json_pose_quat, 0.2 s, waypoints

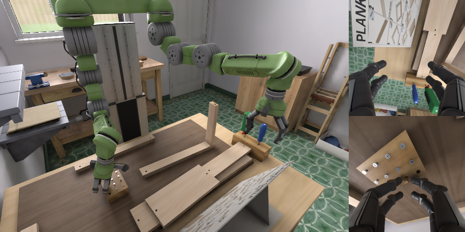R 387 -309 68, -14 -24 -96, 86 -51 0, 17, tips 18 -17 147, 18 16 146, -18 16 146, -18 -16 147. L 705 254 289, 0 0 -100, -98 -21 0, 89, tips 18 52 147, 18 -52 147, -18 -52 147, -18 52 147. Base. Camera 963 -342 700, -70 49 -52, 58 82 -1
{"right": {"position": [0.387, -0.309, 0.068], "rotation": [0.068, 0.860, 0.491, -0.121], "gripper": 0.017, "thumb": [0.018, -0.017, 0.147], "index": [0.018, 0.016, 0.146], "middle": [-0.018, 0.016, 0.146], "ring": [-0.018, -0.016, 0.147]}, "left": {"position": [0.705, 0.254, 0.289], "rotation": [0.003, -0.776, 0.630, -0.001], "gripper": 0.089, "thumb": [0.018, 0.052, 0.147], "index": [0.018, -0.052, 0.147], "middle": [-0.018, -0.052, 0.147], "ring": [-0.018, 0.052, 0.147]}, "base": [0.000, 0.000, 0.000]}

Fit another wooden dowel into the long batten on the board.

{"right": {"position": [0.387, -0.310, 0.067], "rotation": [0.068, 0.860, 0.491, -0.122], "gripper": 0.008, "thumb": [0.018, -0.012, 0.147], "index": [0.018, 0.012, 0.146], "middle": [-0.018, 0.011, 0.146], "ring": [-0.018, -0.011, 0.147]}, "left": {"position": [0.706, 0.253, 0.289], "thumb": [0.018, 0.053, 0.147], "ring": [-0.018, 0.053, 0.147]}}
